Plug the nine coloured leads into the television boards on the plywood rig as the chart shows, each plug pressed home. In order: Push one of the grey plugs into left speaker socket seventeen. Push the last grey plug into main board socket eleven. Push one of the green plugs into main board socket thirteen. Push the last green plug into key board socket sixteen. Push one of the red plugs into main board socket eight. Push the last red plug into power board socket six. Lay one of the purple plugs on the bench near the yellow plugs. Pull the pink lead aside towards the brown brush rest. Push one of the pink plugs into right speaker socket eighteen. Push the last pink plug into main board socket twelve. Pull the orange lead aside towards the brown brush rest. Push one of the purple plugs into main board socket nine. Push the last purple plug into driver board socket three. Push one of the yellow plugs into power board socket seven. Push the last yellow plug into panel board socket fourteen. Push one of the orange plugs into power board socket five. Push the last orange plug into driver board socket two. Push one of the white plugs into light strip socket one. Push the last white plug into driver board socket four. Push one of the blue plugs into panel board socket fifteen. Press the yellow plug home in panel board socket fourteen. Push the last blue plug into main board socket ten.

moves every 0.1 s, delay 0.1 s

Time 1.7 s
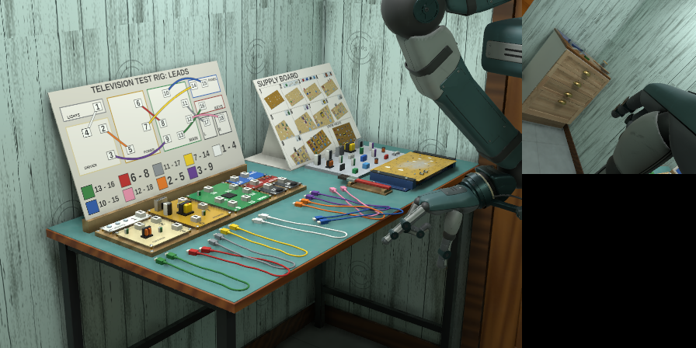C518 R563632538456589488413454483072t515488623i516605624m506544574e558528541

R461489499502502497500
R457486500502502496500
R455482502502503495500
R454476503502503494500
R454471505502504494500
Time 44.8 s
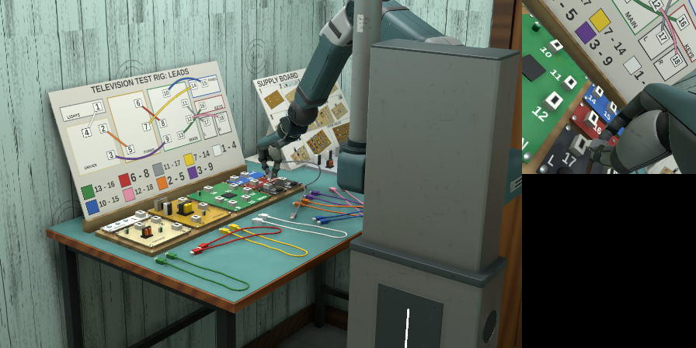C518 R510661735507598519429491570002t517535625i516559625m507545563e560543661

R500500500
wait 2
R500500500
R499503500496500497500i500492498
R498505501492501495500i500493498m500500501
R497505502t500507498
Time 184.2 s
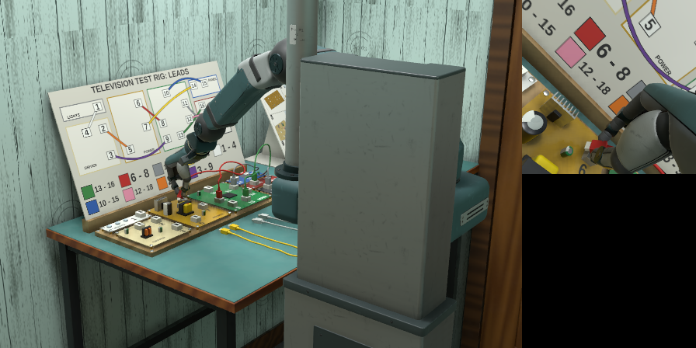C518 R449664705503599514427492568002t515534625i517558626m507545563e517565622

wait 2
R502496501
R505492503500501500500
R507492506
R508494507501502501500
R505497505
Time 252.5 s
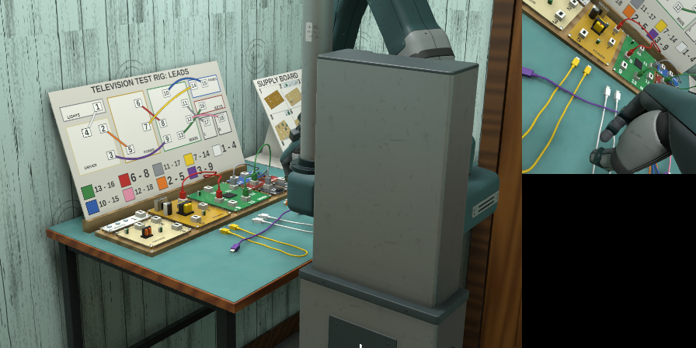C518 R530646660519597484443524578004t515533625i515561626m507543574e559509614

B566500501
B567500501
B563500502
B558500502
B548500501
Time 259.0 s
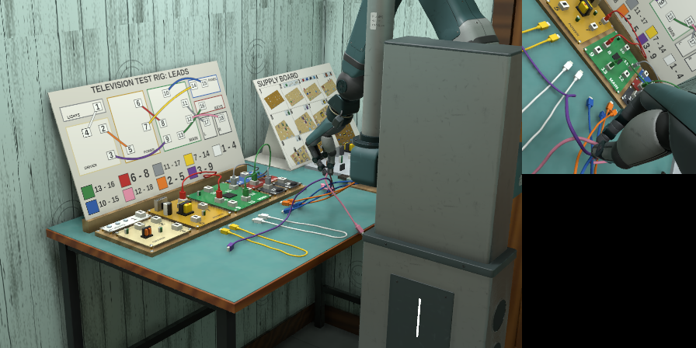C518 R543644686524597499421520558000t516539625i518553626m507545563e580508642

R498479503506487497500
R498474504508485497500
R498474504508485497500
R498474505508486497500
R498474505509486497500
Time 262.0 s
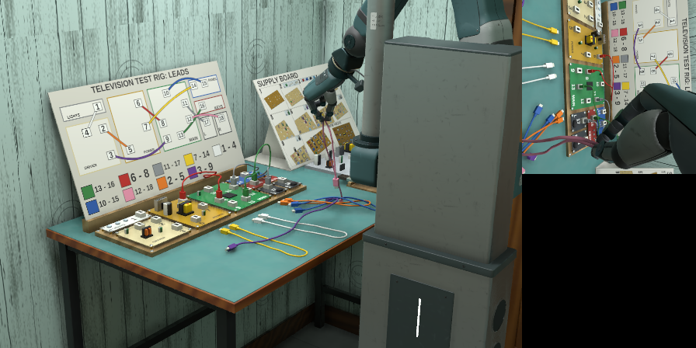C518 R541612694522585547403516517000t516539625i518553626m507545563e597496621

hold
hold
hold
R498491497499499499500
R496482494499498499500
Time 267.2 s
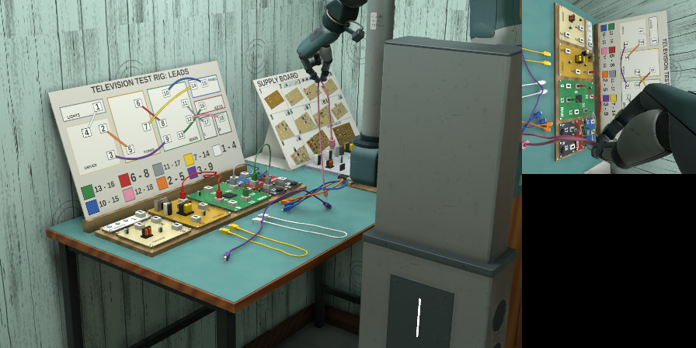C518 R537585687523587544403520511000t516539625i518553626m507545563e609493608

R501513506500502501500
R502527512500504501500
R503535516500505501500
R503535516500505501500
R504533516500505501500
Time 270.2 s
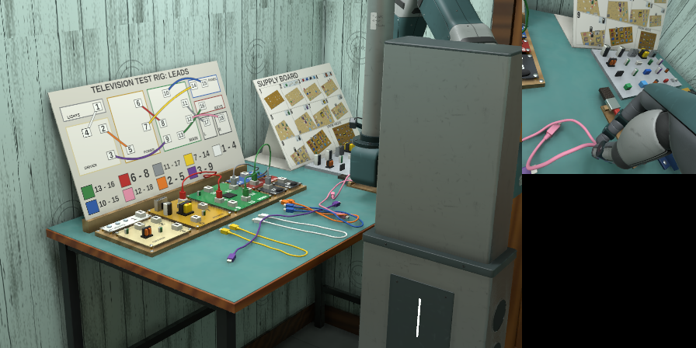C518 R572661723469595499516506599000t516539625i518553626m507545563e594527671

R522524484506522517500
R517523487507518516500
R510522492507514514500
R506520495506511512500
R503512498504506507500
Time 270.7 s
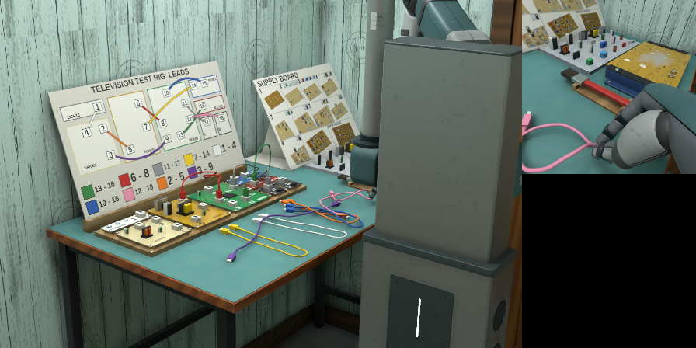C518 R579673717446580525548505588000t516539625i518553626m507545563e595543682

R502505499
hold
hold
hold
Rt500509497i500492497m500500503
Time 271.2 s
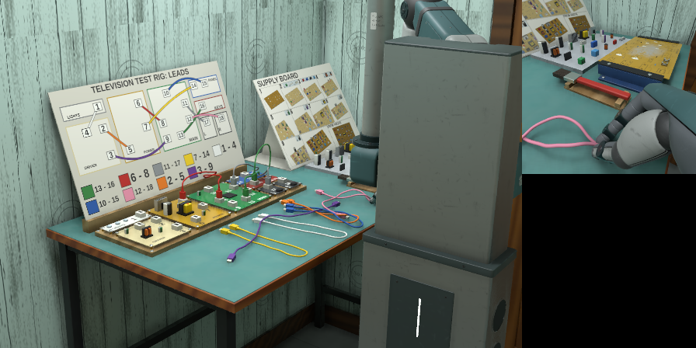C518 R580674716444578528549504587000t516539625i518553626m507545563e595546683

Rt500497499i498504499m500499506
Rt500489500i498512500m499499511
Rt500488500i498513500
Rt500489500i498512500
Rt500496500i499506500m500500502
Ri499504500
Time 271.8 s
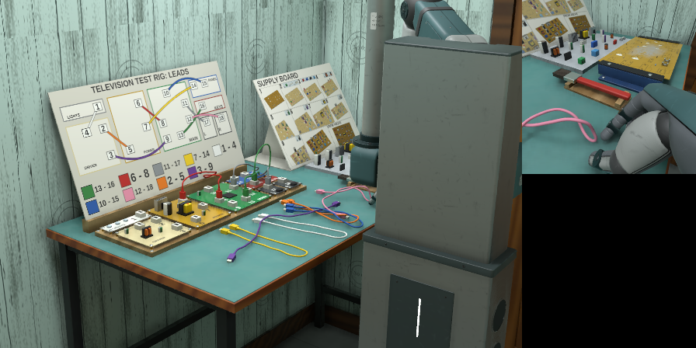C518 R580674716445579527549504587012t515528624i515565625m506544574e595546683

hold
hold
R500498500
R500489501498497496500
R499478502495493492500i500500501
R499472501494491490500i500499500
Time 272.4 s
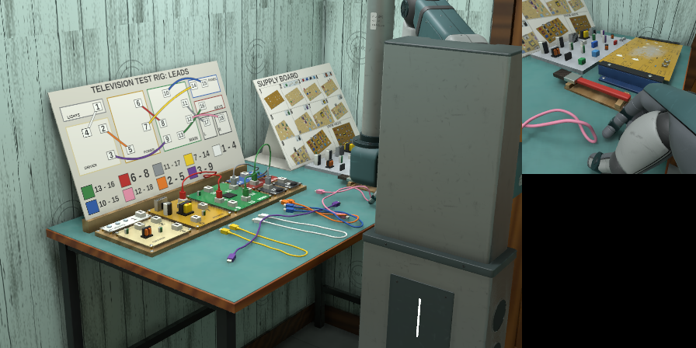C518 R580670717448582523546505589013t515528625i515568625m506544574e596539680

R499473501495491490500
R499483501497494494500
Ri500499500
hold
hold
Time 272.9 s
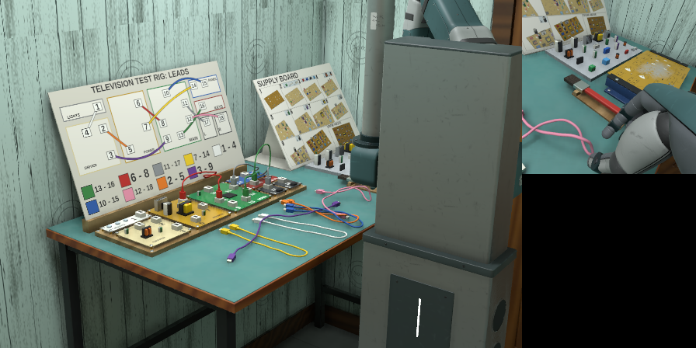C518 R579663717454588514539505592012t515528625i515566625m506544574e597529674

R489482506492490492500
R478464511483480484500
R472453513480474480500
R471454512480471481500
R471455513481469482500
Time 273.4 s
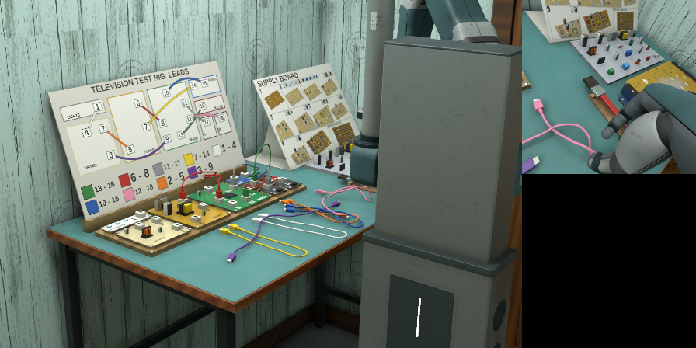C518 R572650720473595484515520597012t515528625i515566626m506544574e595515660

R470455513482467484500
R469455511483465485500
R471459509485466488500
R481474506491478493500
R492489502496491497500
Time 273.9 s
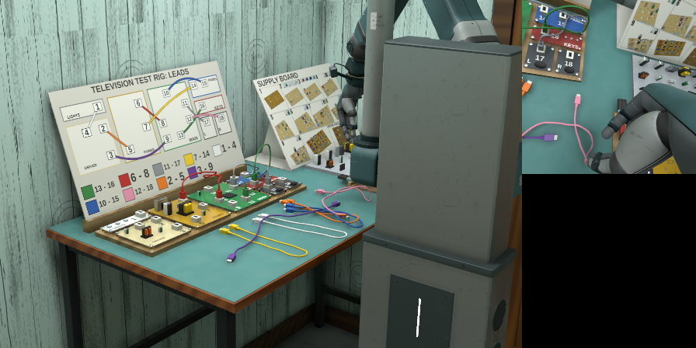C518 R559627725517587454469549581012t515528625i515566626m506544574e589516660

hold
R500500500
B499500500
B492500500
B478500499
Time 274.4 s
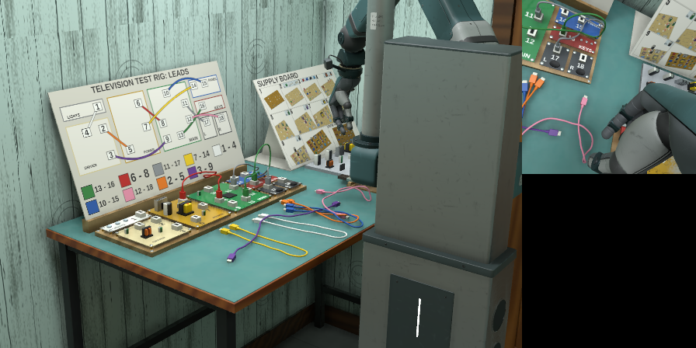C518 R559627725519586453468550580012t515528625i515566626m506544574e588516659

B462500499
B449500498
B442500498
B442500497
B447500498
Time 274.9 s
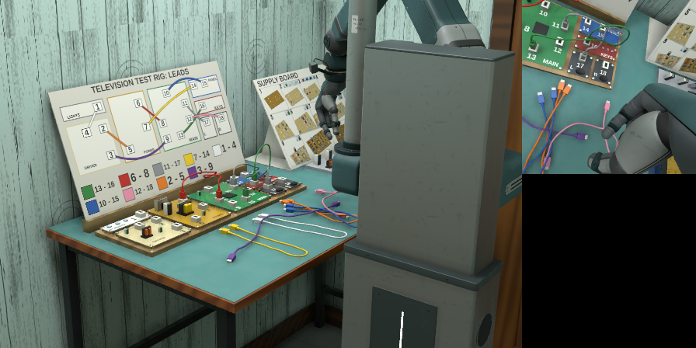C518 R545627707518586453468550580012t515528625i515566626m506544574e573517640

B456500498
B470500499
B486500499
hold
hold
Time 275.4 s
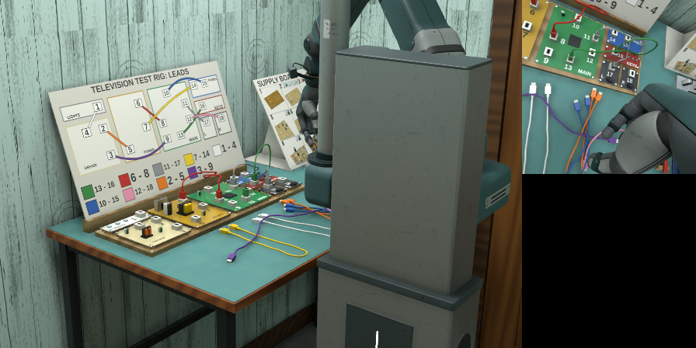C518 R535627695518586453469550581012t515528625i515566626m506544574e565516630

hold
hold
hold
hold
hold
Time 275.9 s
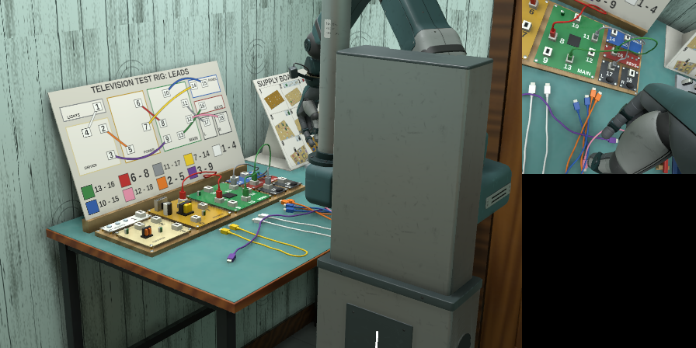C518 R535627695518586453469550581012t515528625i515566626m506544574e565516630

hold
R507510512504516504500
R514520525508531508500
R518526530511538511500
R518526530513537513500
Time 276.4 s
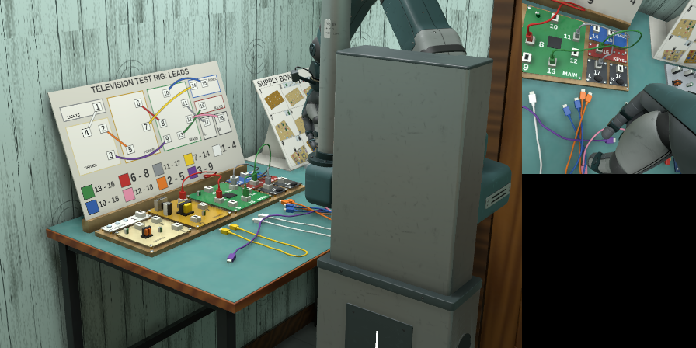C518 R538632702500590457489543590012t515528625i515566626m506544574e567518633

R517526528515535514500
R518526528516532516500
R518527528517529517500
R518528528518526517500
R517529527520523518500
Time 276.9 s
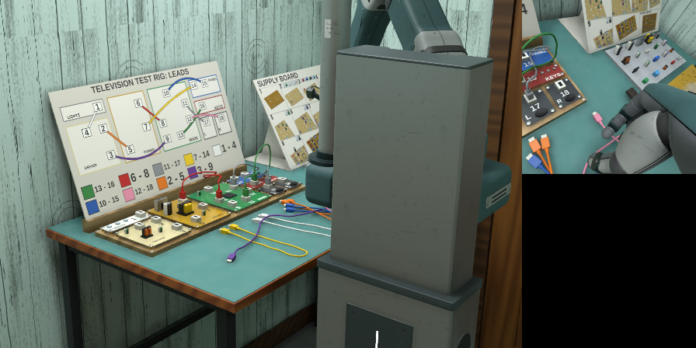C518 R545646718460591493534522591012t515528625i515566626m506544574e571525640

R517529527521521518500
R516529527521518518500
R515529527521516518500
R514530525521513517500
R513527522520510515500
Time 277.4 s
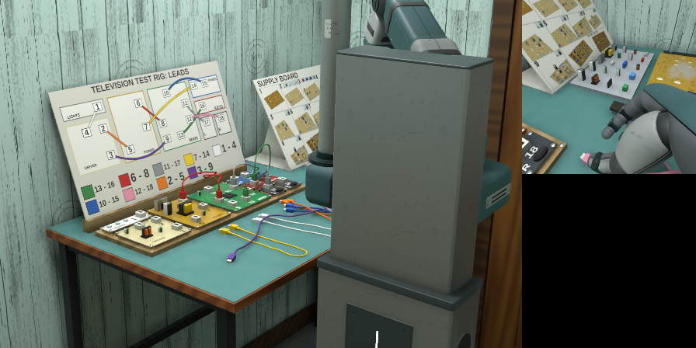C518 R552661734439567543560504580012t515528625i515566626m506544574e574546653

R510517514513506509500
hold
R502500501
hold
R499502500
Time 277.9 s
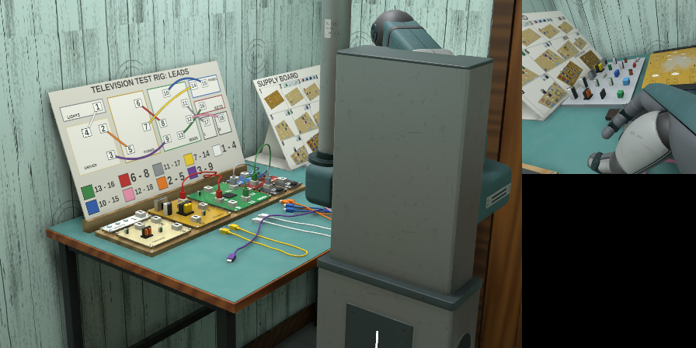C518 R554665738436556553564500577012t515528625i515566626m506544574e574556657

R491507495500499501500
R482513491500497501500
R481516491501497500500
R486517494501497500500
R493516496
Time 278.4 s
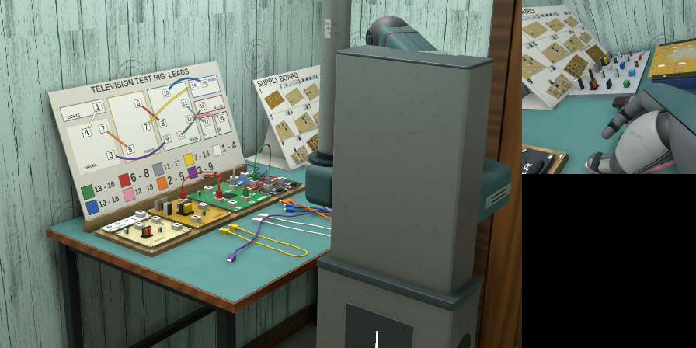C518 R548670735434556551561500579012t515528625i515566626m506544574e571561658

R497515498
R500509499
R500503500
hold
hold
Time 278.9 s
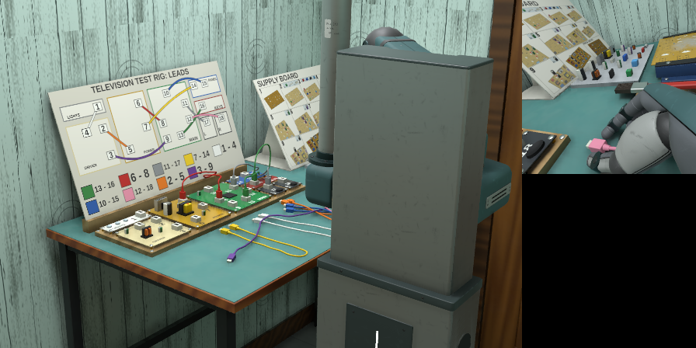C518 R546675735434555551560500580012t516528625i515566626m506544574e570565658

R500502500t499505500i500495500
R500503500
Rt499506500i500494500
Rt499506500i501493500
Rt499506500
Rt499506499i501492499
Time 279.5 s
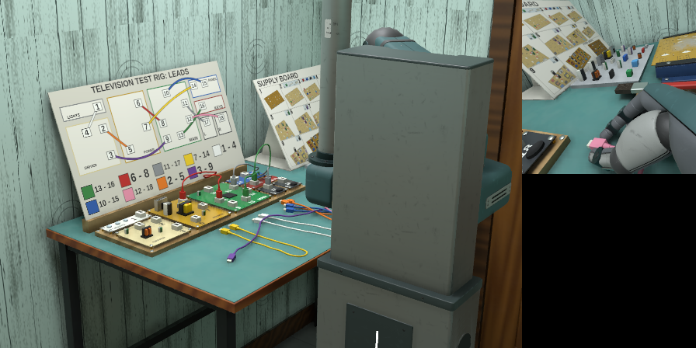C518 R546675735434555551560499580003t517534625i516560627m506544574e570565658

R500502499t499508497i501490497m500500499
R500494499t499515495i502483494m500500497
R501485499t500520493i503479492
R501477500t501518494i503482493m500500497
R500478500t501512496i502488496m500500497
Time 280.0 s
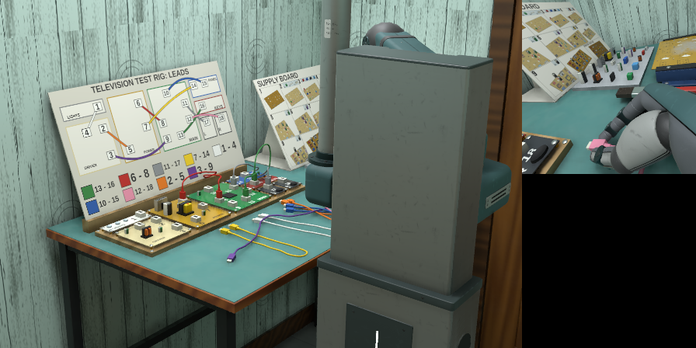C518 R546670734434555550560500580001t515535625i517558626m506544571e570560657

R500486501t501510497i501489497m500500497
R500494500m500500497
Rm500500497
Ri501489496m500500497
hold
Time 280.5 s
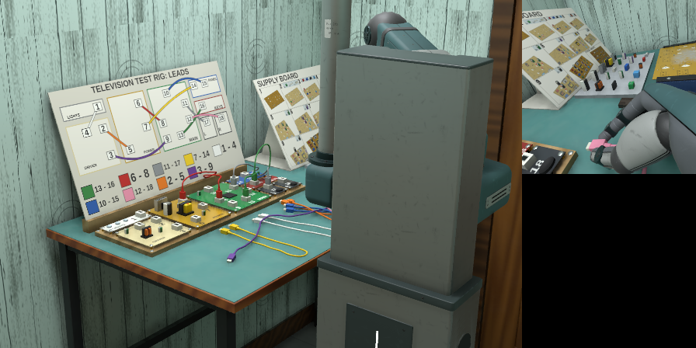C518 R546666735434555550560500580001t515535625i516559627m506544567e571556656

Rm500500497
R499489499498499497500
R498468497494496492500
R498451495492494488500t501511497i502488496m500501498
R498446494491493487500
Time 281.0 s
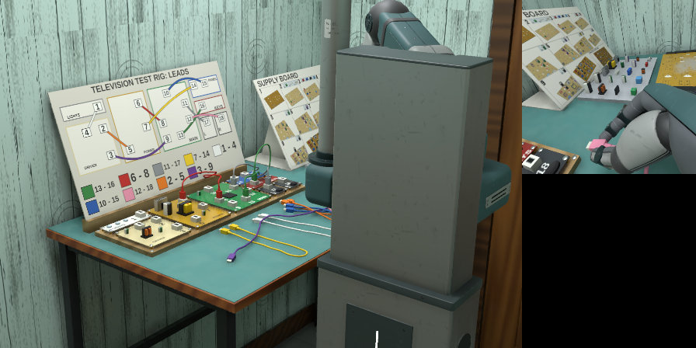C518 R546653733438566542556500583002t515535625i516558626m506545563e571543652

R498447494491491486500t501513496i502486495
R497447494492490485500t501515496i502485495
R497447494492489485500t502517495i503483494
R497447495492488485500t502519494i503482493
R496447495493487485500t502520493i503480492
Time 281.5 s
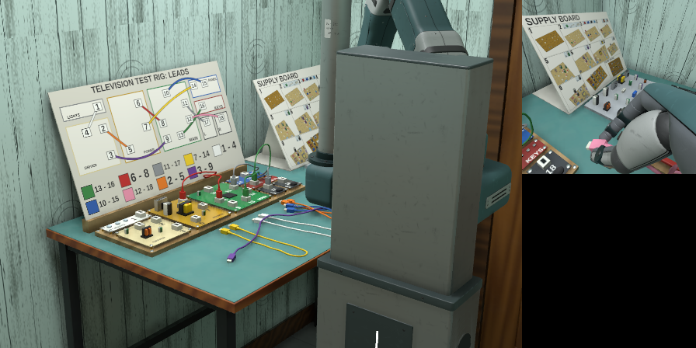C518 R546627730452585521540500592001t515535625i516558626m506545563e574519636

R496447495494486485500
R496447494495484484500
R496447494496482483500i504480492
R495448494497479482500
R494449493498477481500
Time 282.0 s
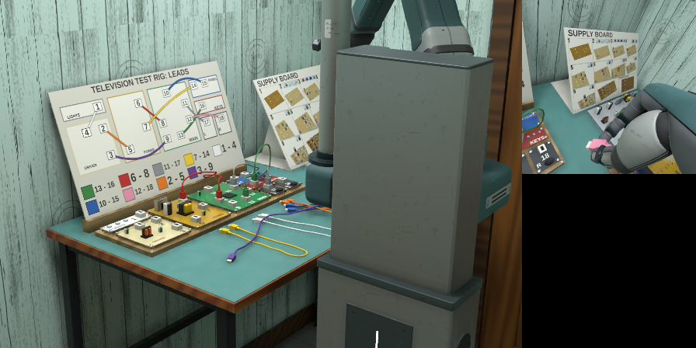C518 R545603726473596504513499599001t515535625i517558626m506545563e575508621

R494449492500474480500
R495449491502472480500
R494449490504470479500
R494450488506469479500t504517494i500483493
R494450487509469480500t505519494i501481493
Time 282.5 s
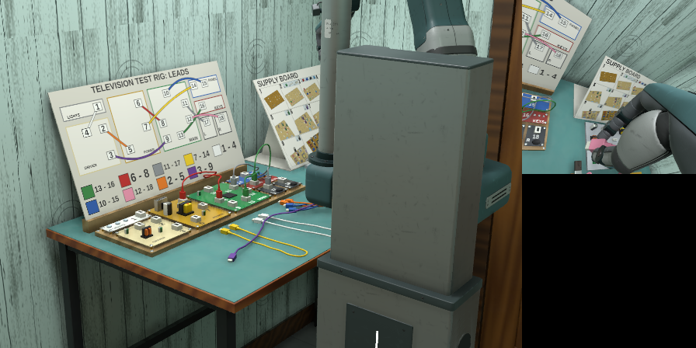C518 R543575721511599506458500591001t514535625i516558626m506545563e576502611

R495450487511470481500t505520493i502480492
R496450486513472482500t504517494i503483494
R497452486514474483500t503519493i503481493
R498463489512481487500t501513495i502486495
R499480494506490493500t500510497i501489497
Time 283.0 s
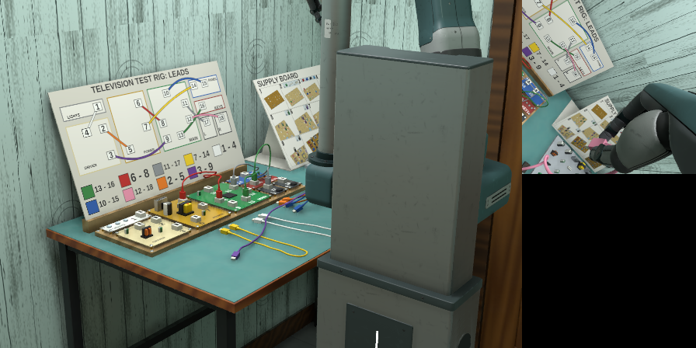C518 R542553716530589534425500566001t517536625i516559626m506545563e578497598

hold
R500501501500500500500
hold
hold
R500500500
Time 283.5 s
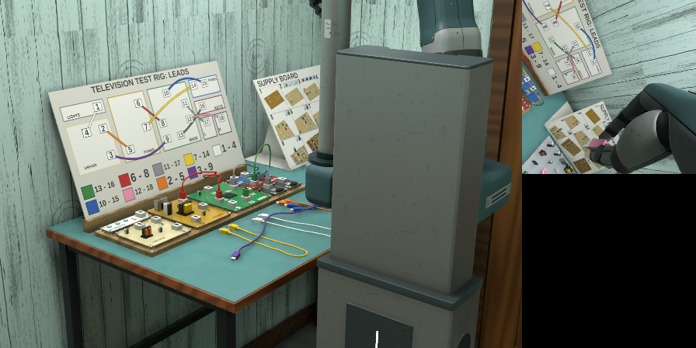C518 R542551716530588536423500564002t516535625i515559627m506545563e579496597

hold
hold
hold
hold
hold
